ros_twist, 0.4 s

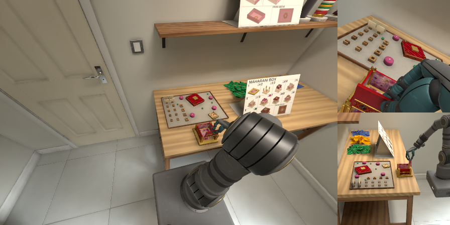R 299 -190 129, 6 34 -94, 99 -12 2, 0, tips 12 31 104, 18 43 106, 3 45 105. Base. Camera 16 141 681, 65 -15 -75, -23 -97 0

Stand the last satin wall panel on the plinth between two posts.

twist: {linear: {x: 0.001, y: 0.001, z: -0.009}, angular: {x: 0.00, y: 0.00, z: -0.01}}
gripper: {position: 0.000}
thumb: {thumb_x: 0.000, thumb_y: 0.000, thumb_z: 0.000}
index: {index_x: 0.000, index_y: 0.000, index_z: 0.000}
middle: {middle_x: 0.000, middle_y: 0.000, middle_z: 0.000}
cmd_vel: {linear: {x: 0.000, y: 0.000}, angular: {z: 0.000}}
